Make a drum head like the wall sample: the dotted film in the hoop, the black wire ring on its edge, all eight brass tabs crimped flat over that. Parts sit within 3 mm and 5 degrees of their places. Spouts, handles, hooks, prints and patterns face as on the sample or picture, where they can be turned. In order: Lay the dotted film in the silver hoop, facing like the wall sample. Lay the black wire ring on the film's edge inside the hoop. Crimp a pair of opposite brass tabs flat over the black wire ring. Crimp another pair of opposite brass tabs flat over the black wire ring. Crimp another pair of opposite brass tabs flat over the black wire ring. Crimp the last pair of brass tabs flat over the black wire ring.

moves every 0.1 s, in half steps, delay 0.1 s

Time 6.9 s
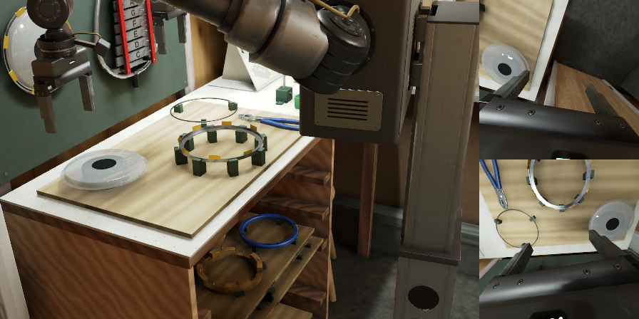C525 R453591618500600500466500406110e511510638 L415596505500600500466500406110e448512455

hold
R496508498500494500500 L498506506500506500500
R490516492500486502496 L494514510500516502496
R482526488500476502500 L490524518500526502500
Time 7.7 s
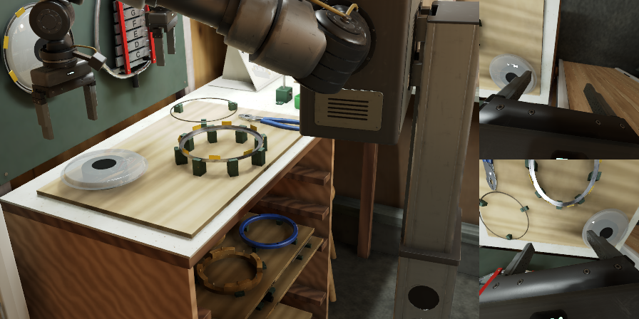C525 R447598615498600500490500400100e507513635 L413603511499600501443500418100e446515459

R474540484500462504497 L484536530502540502497
R472538484500464504500 L484534530502540504500
R472540482500464504497 L486536530502538504497e488530524
R472540484500462504500 L486534530504538502500
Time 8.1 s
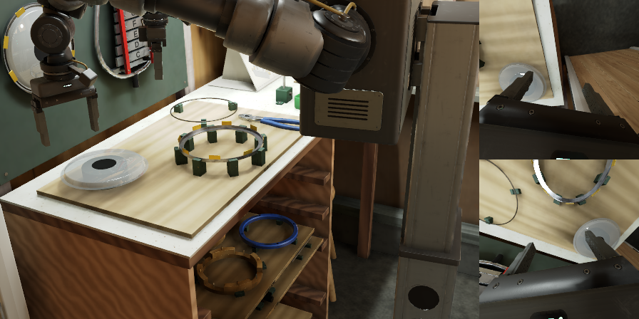C525 R442607612495600499517500402094e502518632 L409610518497600503422500438094e444519466

R474540482498462504497e480518480 L486536530504538502497
R472538484498464504500 L486534530504538502500
R474538484498464504496 L486534530502538502496
R474540484498462504500 L486534532502540502500
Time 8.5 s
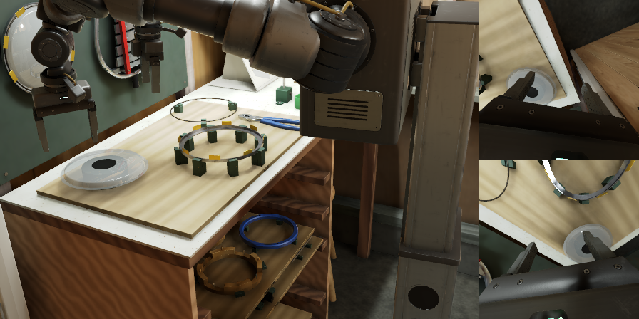C525 R436615608494600497543500409087e498522628 L406617524498600506408500461087e442525471

R472540484498462504500e478540486 L486536532502540500500e494534532
R472540484498464504500e478542486 L484536530504538500500e494538528
R472540484498464504494e480542484 L484536530504538500494e494540530
R472538482498462504500e480538478 L484534530504538502500e496542534
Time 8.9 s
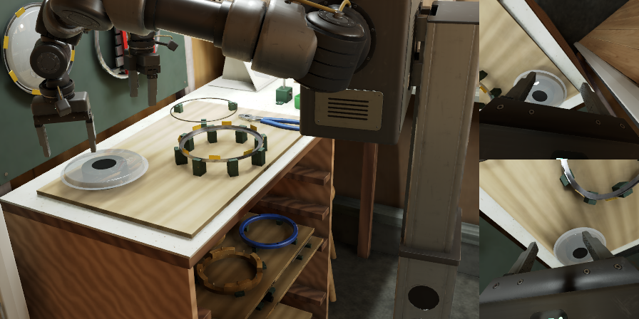C525 R430624604493599493568500426081e492532624 L403626531500600509400500491081e441533480

R474538482498462502497e480542476 L486534532504538502497e498542536
R474540484498462502500e478546472 L486536532504540500500e502540542
R474542484498464502500e480548470 L486536530502540500500e504542546
R474548484498464502500e480552466 L486542530502538500500e506552550
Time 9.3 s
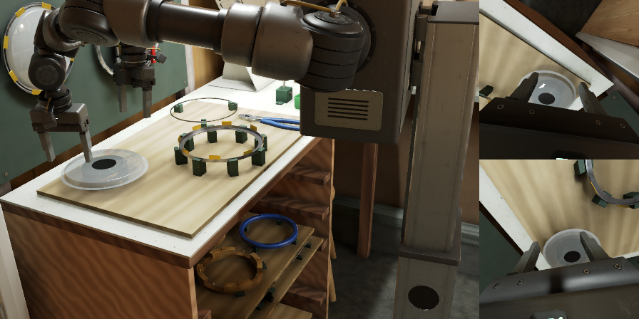C525 R425631601493599489583500445078e489539620 L400632537502599511401501516078e441540486

R476552486496468502497e480558462 L488550528502534500497e508554548
R482552490498476502500e484554470 L490550518502524500500e506550540
R490546494500488502500 L496544510502512500500e506540522
R498526496 L498526504e500526512
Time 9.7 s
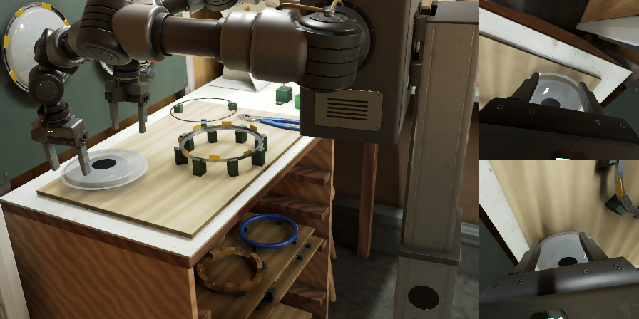C525 R420642599495599486593500462075e485550612 L397642541505599511407500536075e442550496

R500510498 L500510500500502502500e498514504
Le500502498
R502500500500500500500
hold
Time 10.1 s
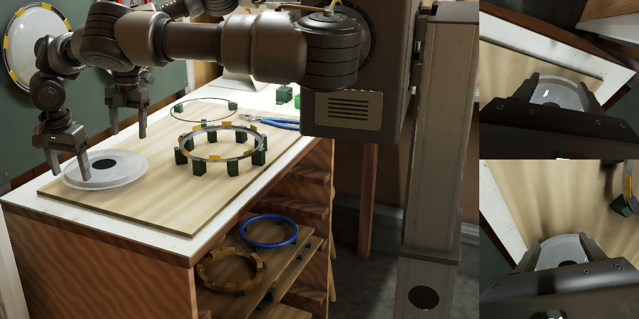C525 R420644598495599487593500463075e484553611 L398644541504599511407500537075e443554497

R500506500 L500508502
R500522500 L502522502
R500536498e498538488 L502534502
R498542496e496540484 L502540502
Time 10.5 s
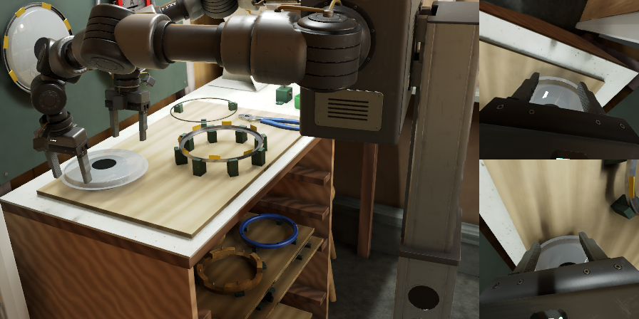C525 R420647598495599487593500463075e484554611 L398647542504599511407500537075e443555498

R498540494e498540482 L502542504
R498538496e498532484 L502540506500498500500
R498528494 L502528506
R498514492 L504512508
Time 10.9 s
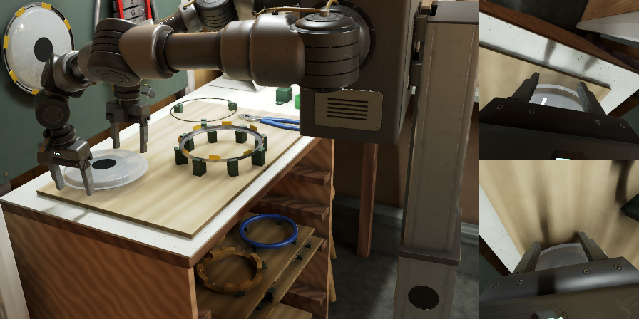C525 R420655597495599487593500463075e484562607 L398655543505599511407500537075e444562500

R496502490 L504502510
R496498490 L504498510
R496498490 L504500508
hold
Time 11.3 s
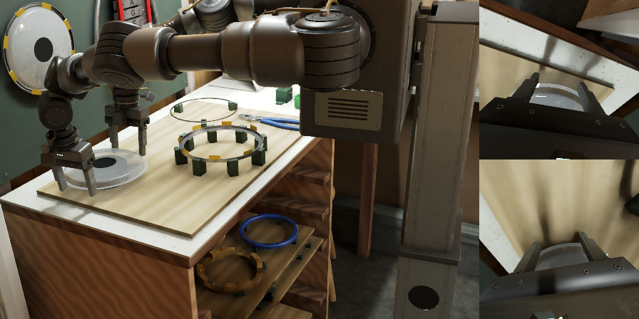C525 R419656596495599487593500463075e483564605 L399656544504599511407500536075e445564502

R500488498 L502488502
R500470500 L500468500
R500448500 L500448500
R502438500 L502438500
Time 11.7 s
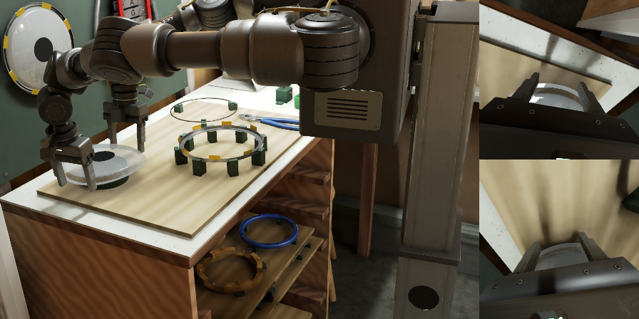C525 R419652595495599487593500463075e483562605 L399652545504599511407500536075e445562502

R516438504498502500500 L512436504500504500500
R540448510498506500500 L528446514500508500500
R568462520500510500500 L548462526500512498500
R590480527500514500500 L566482538500514498500
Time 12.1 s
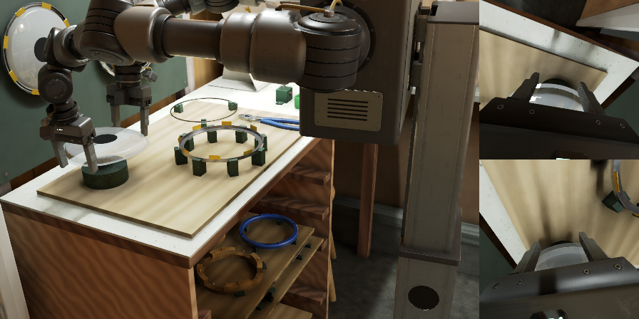C525 R424641596494599486592500460075e485552614 L402641547504599511408500540075e443552498

R604494529498518500500e559476616 L576494543500516500500
R608500527498520500500e561488604 L578500543500518500500
R608500525500518498500e561496592 L576500543500520500500
R608500525500518498500e563498584 L578500543500520498500
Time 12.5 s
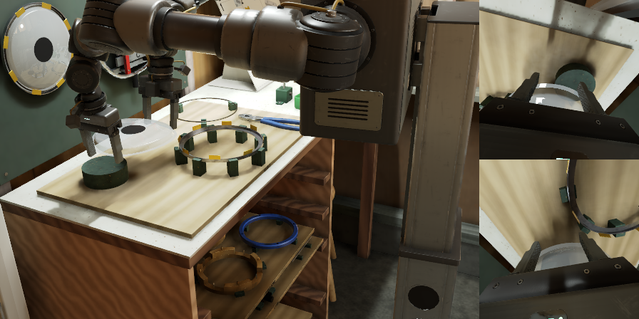C525 R444639602492599487586501449075e497546638 L417639555506599510414500550075e443548498

R608502525498518498500e565498576 L578500545500518498500
R608502525498520498500e564500566 L578500547500518500500
R608502525500520498500e566502564 L580500547500518500500
R606502525500518498500e566502558 L580500547500518500500
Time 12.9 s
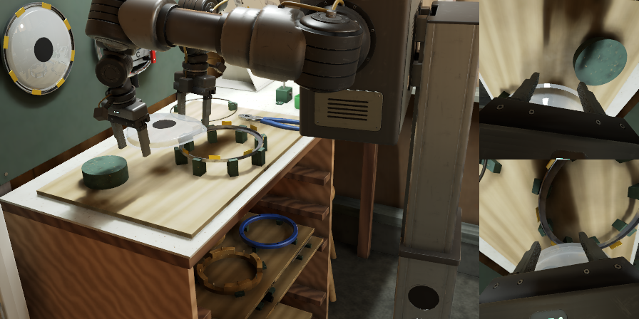C525 R466639607490599488579500438075e510546654 L433639565507599509421500561075e445546503

R608502523500518498500e566502552 L580500545500518498500
R606502523500518498500e568502548 L580500547500520498500e524494544
R602504523500518498500e566504544 L578500547502518500500e528496546
R600506523500518498500e566506540 L576504547500518500500e528496544
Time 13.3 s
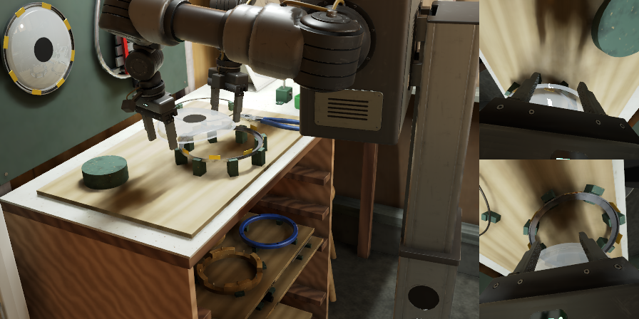C525 R487639612489599490570501429075e524546665 L449639574509599508430500571075e450545511

R584512517500516498500e554512532 L564512538500514500500
R556524510500510500500e536522520 L542522524500510500500
R528526504e520520512 L520524512
R508516502500502498500e504510502 L506516502
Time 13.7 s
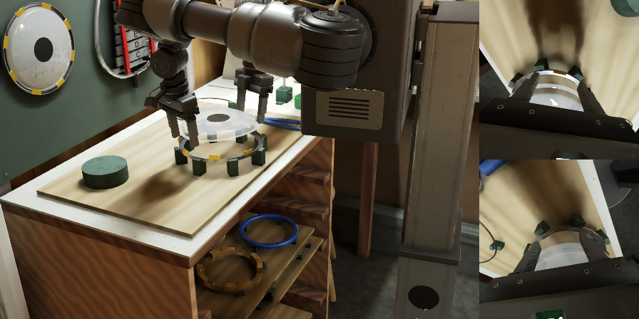C525 R503643615488599491563501423075e535549671 L461642581509599507437500577075e455546519

hold
hold
L502500500500502500500
hold
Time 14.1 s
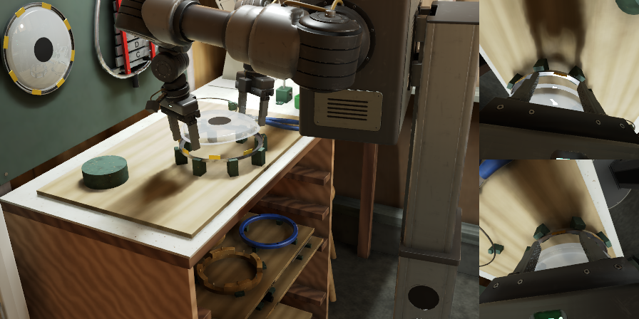C525 R503644615489599491563500422075e535550672 L461644581509599508437500577075e455548520

R500500500
hold
L498500498
hold
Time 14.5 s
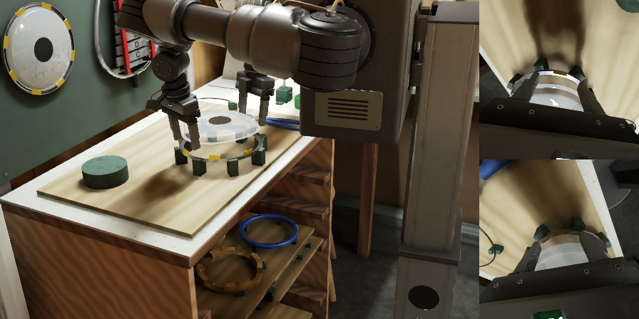C525 R503644616489599491563500422075e535550672 L461644581509599507437500578075e456548520

hold
hold
R500508500 L500508500
R500516498 L500516500
R500522498 L500522500
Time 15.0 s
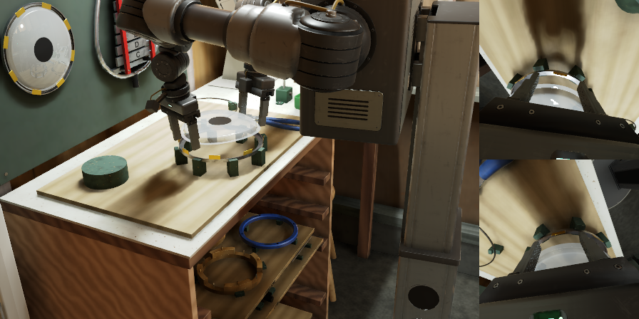C525 R503644615489599491563500422075e535550672 L461644581509599507437500578075e455548520

R498520500 L500522498
R500520500 L500522498
R500518500 L500518500
R502512502 L498510498
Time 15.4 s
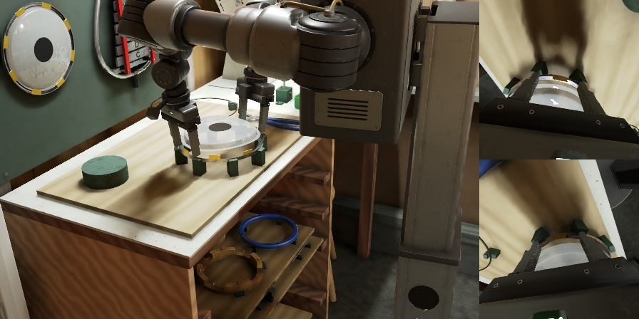C525 R503648615489599491563500422075e534554671 L461649581509599507437500578075e456551520

L496504496
R504500502
R504500502 L496500496
R504500504 L496500496
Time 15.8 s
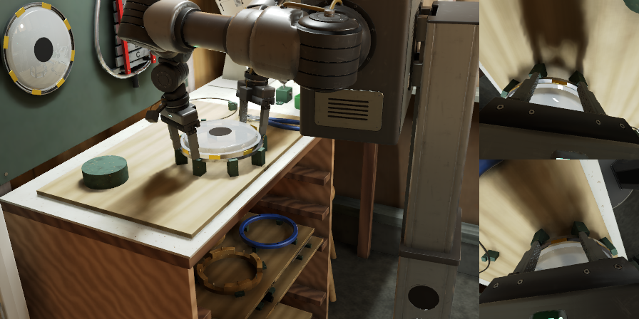C525 R503650616489599491563500422075e535555672 L460650581509599508437500578075e455552520

L496500496
R504500504 L496500496
R506498504 L496500496
hold
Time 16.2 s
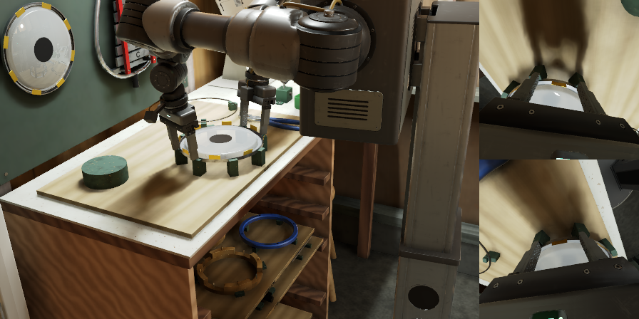C525 R504650616489599491563500422075e537555673 L459650580509599507437500578075e455552519

hold
hold
R504482502 L496480498
R502464506500498500484 L490462494500500500477
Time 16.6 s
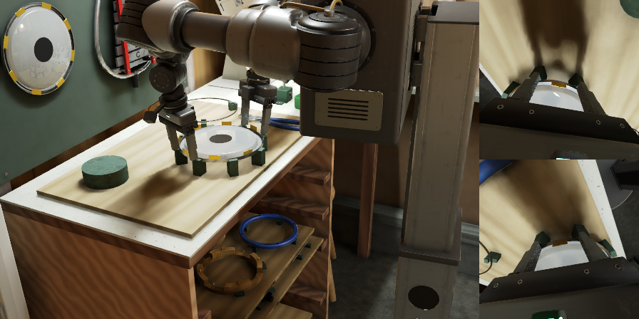C525 R504650617489599491563500422075e537555673 L459650580509599507437500578075e455552519

R476454516502488498500 L474454486502504496500
R444460524504478496465 L458460476502508494460
R412472527504470494500e460464480 L442472472502512492460
R398486529506464494476 L436484472500514490460
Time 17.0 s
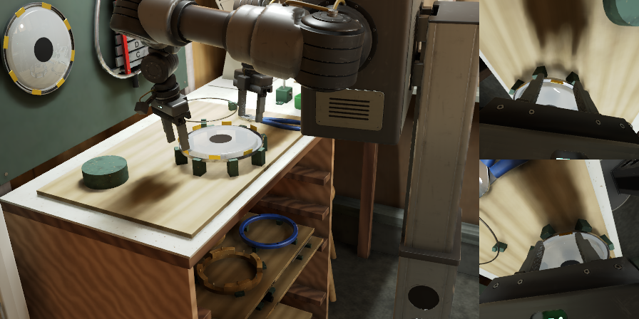C525 R500642620490599491569500427054e537549672 L454642577511599508439501579051e452547515

R392496533508462494500 L434492474500514490472
R396504533508462496495 L438496474502514492478
R398514531506464498500 L440502474502514492500
R400522529508464498500e426504446 L442506472500514490500
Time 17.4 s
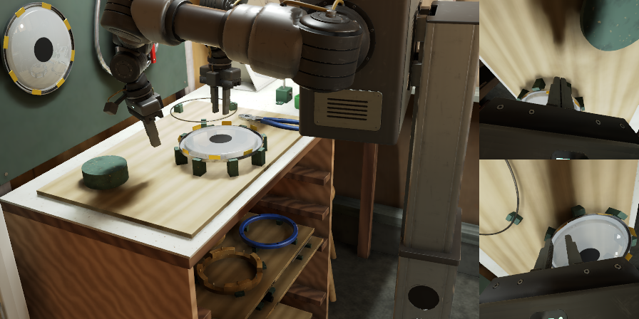C525 R478641626497600493585499448025e524546665 L441640572519598507447504585000e451546512

R400528529508464498500e424506439 L442510474500514492500
R408528527508468498500 L446512476500512492500
R430524524506476498500 L456510482500510494500
R452518516506482500500 L472506488500508496500
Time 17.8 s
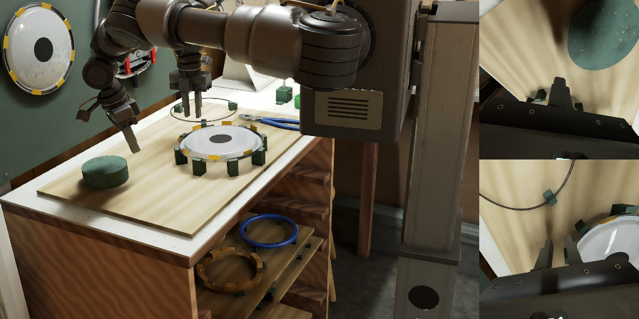C525 R458645632500600497595499470025e509547653 L429641566526596506456506590000e452550515

R478510510 L488502494
hold
R500500500
hold
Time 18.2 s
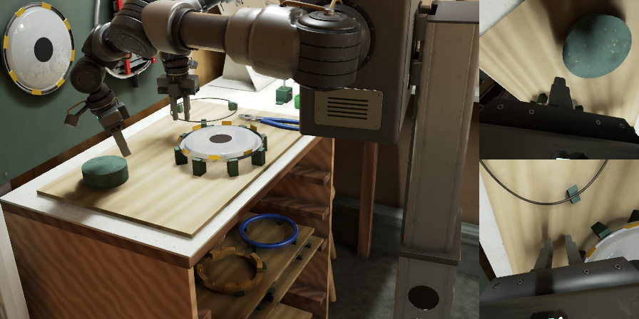C525 R452648634500600500597500478025e504549648 L426642565528596505460507591000e454553518

hold
B500500495
B500500482
R504500502 B500500464
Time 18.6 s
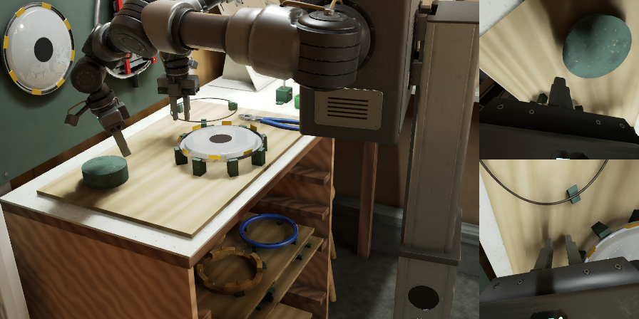C525 R452648635500600500597500477025e505549648 L426642565528596505460507591000e454553518

L504498504 B500500448
R506500508 L504498508 B500500439
B500500437
B500500443
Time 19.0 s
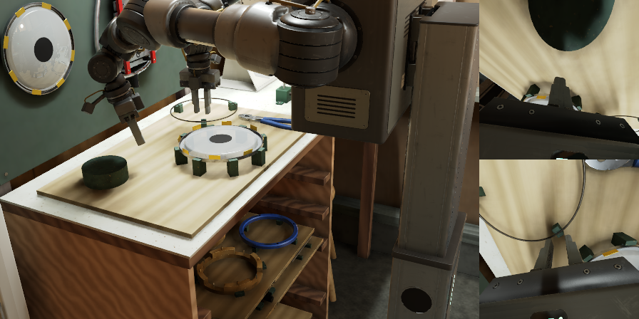C525 R470648650500600500593500464025e523549656 L433642585528596501473507596000e455553534

B500500455
R496498494 L498500494 B500500474
L496500494
R494500494 L494500494
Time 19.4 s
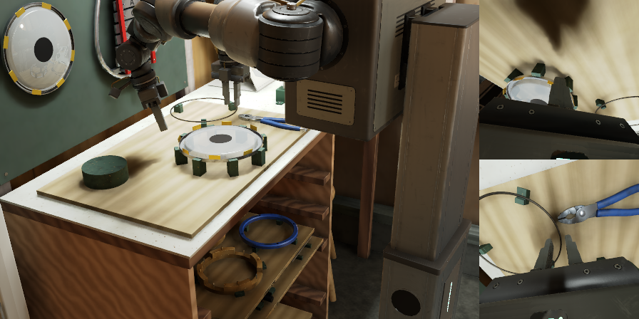C525 R489648663500600500587500452025e543549662 L444642603528596497486507599000e458553550

hold
hold
hold
hold
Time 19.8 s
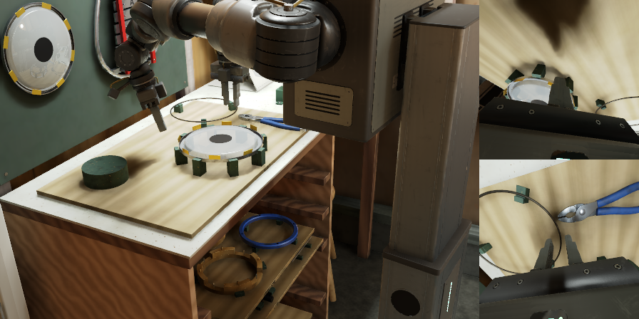C525 R488648662500600500588500452025e542549661 L443642602528596497486507599000e458553550

hold
hold
R498516498500500500496
R500534500500500500493
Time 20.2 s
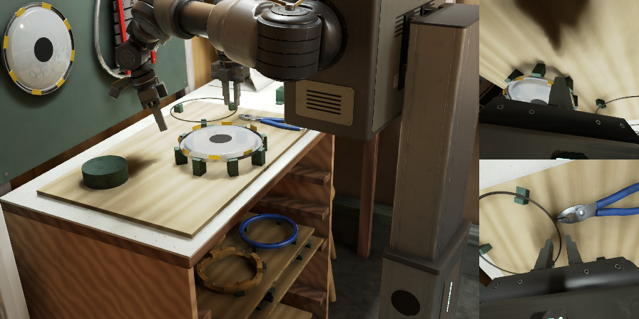C525 R488648662500600500588500452025e542550661 L443642602528596497486507599000e458553550

R502542500
R502538500
R500524500
hold
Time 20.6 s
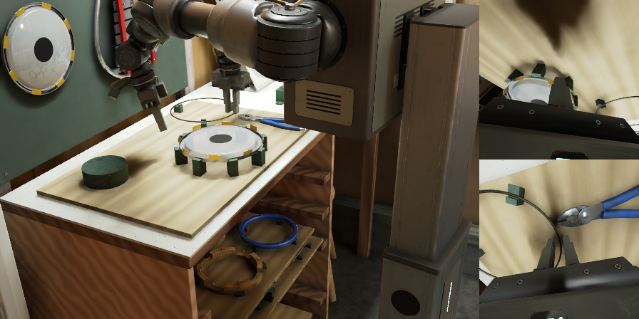C525 R488655662500600500588500452018e541555661 L444642603528596497486507599000e458553550

hold
R502500498500500500482
hold
R500500500
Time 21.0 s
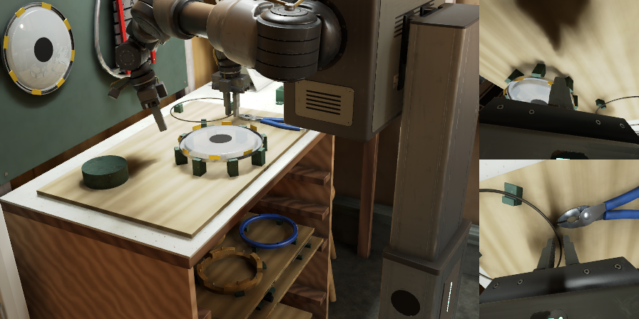C525 R488657662500600500588500452018e541555661 L443642602528596497486507599000e458553550

hold
hold
hold
hold
R500480498
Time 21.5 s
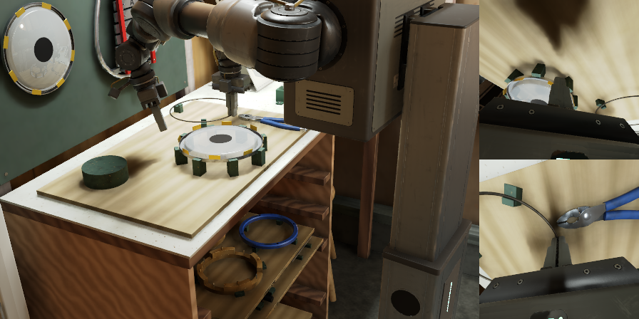C525 R488657662500600500587500451002e541555660 L444642603528596497486507599000e458553550

R500460498
R500440498
R502432492
R508440464
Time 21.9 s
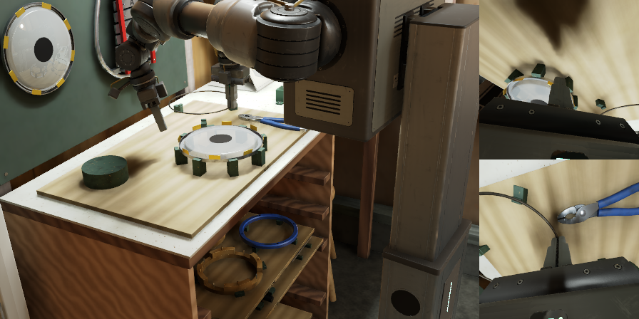C525 R488648662500600500588500452002e542551661 L443642602528596497486507599000e458553550

R514460434e506466500
R519480410500498498500
R523490398498498498500
R523498392498500496500
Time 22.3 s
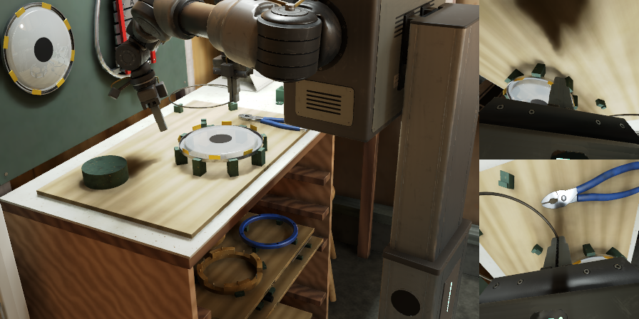C525 R491641648501600500588500452002e544544662 L444642602528596497486507599000e458553550

R523498394
R523500394498500498500
R525500392496500498500
R523498392e460500470
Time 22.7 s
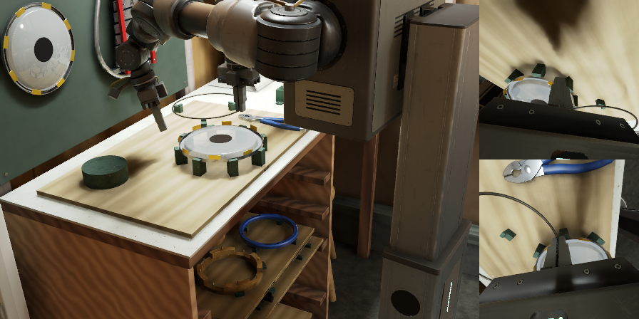C525 R496641626502600499588498452002e540545659 L443642602528596497486507599000e458553550

R523498394498500498500e452498460
R523498394498498496500
R523500394
R523498398498500498500
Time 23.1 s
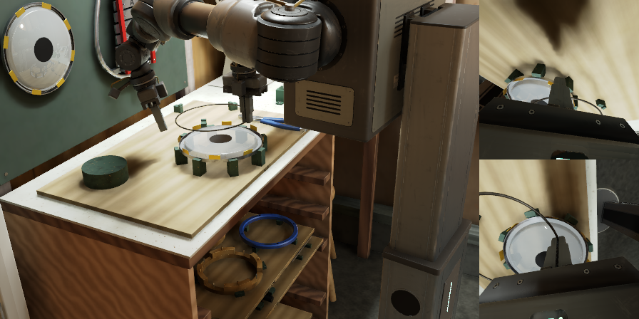C525 R501640604504600498588495452002e531545652 L444642602528596497486507599000e458553550

R521500406498500498500
R516508428
R510512452
R504510478
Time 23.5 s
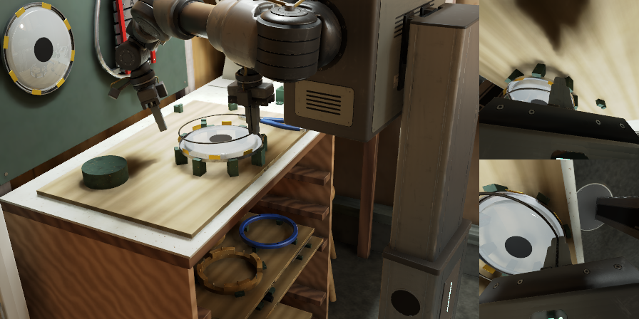C525 R505641587506600497588494452002e521547642 L443642602528596497486507599000e458553550

hold
hold
hold
hold
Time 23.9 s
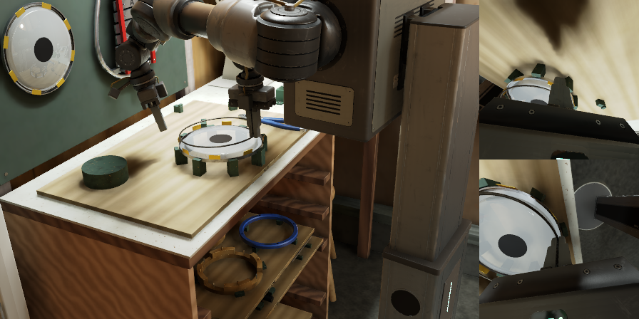C525 R505642586506600497588494452002e519549640 L444642603528596497486507599000e458553550

R502510502500500498500
R504522506498500498500
R504526506
R502522502500500500511
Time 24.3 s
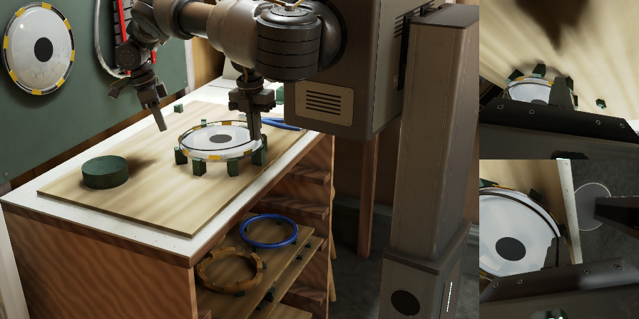C525 R505645586507600496588492453002e520551640 L443642602528596497486507599000e458553550

R502514500
R500504498500500500500
hold
hold
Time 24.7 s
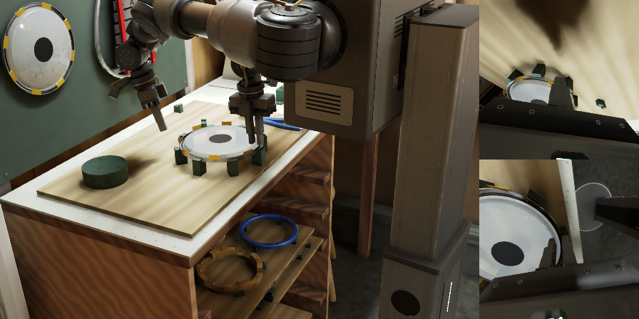C525 R506647586507600496588492453013e520553641 L443642602528596497486507599000e458553550

hold
R504492502500504502487 L502500500
R508484504498510506500 L504502500500500498500
R514484506496518512500 L506504498500500496500
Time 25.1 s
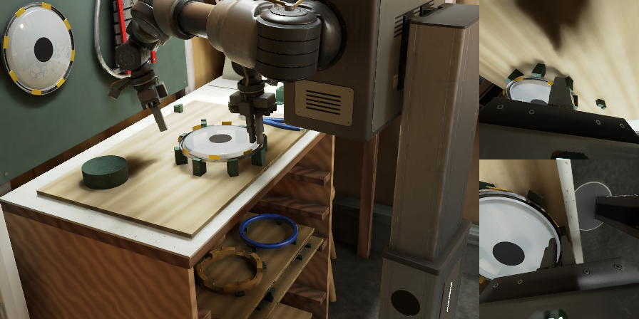C525 R506646587506600496587493451003e520553641 L444642602528596497486507599000e458553550

R518490510496524516500e528492532 L510506498500500494500
R520494512496528520500 L510506500498500494500
R520496514496530520500 L510506500498500494500
R520498514498532520500 L512508500500500492500
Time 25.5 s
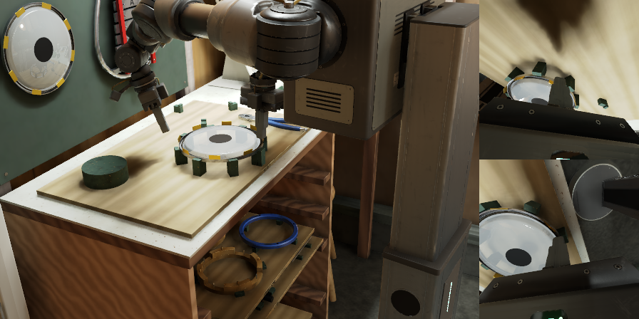C525 R509644589493599493577501437000e525552647 L445643602532595496486509599000e458554550

R516500514500532522500 L512506498500500492500
R512502514500532522500 L510506498500500494500
R510506514502532520500 L510506498500500494500
R510506516502532520500e478492480 L510506498500500494500
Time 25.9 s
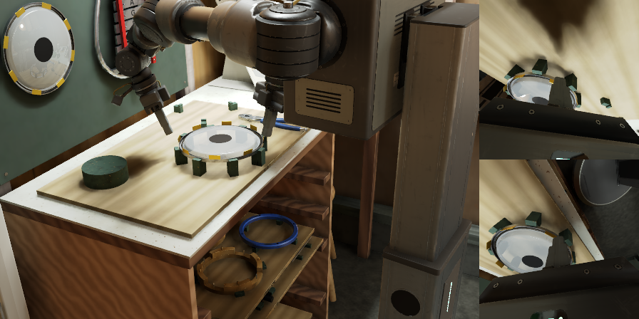C525 R512644592476597496560511421000e529554651 L447645602536593496487509599000e459556551

R508508514502528518500e466480468 L510508498500500494500
R500510512502522514500 L512510498500500494500
R492512508502514508500 L514512498
R486514506502508504500 L520514498
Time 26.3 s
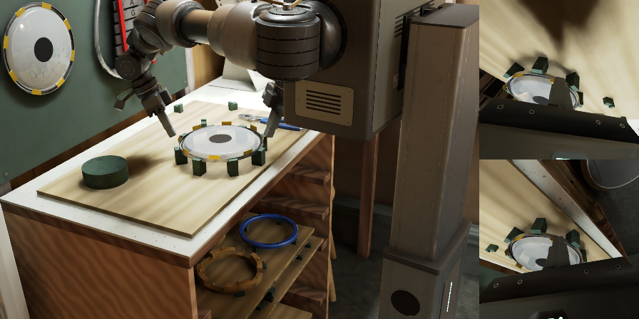C525 R513646595465594503543518411000e524552646 L450647602540591496487510599000e458558550

R484514504 L522514498
R482512504 L524514498
R476518504 L530520496498502498500
R474522504 L532524496
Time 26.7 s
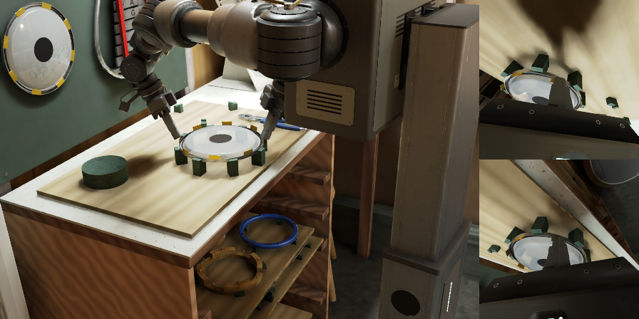C525 R511648595464593504541520411000e524554646 L453648602540592497487509599000e457558549

R478524504 L528524496
L522518498
R486514502
hold
